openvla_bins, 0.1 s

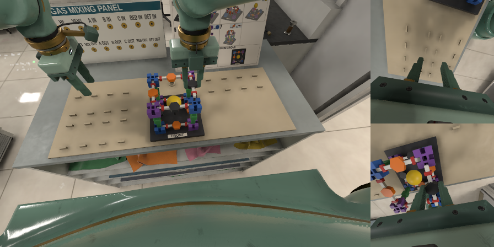R 21 -121 431, 1 54 84, 99 -11 6, 28. L -289 -113 429, 1 47 88, 14 87 -47, 41. Base. Camera 1390, 0 -48 -88

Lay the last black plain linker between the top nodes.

128 129 132 129 128 128 1 128 128 128 128 128 128 96 128 128 128
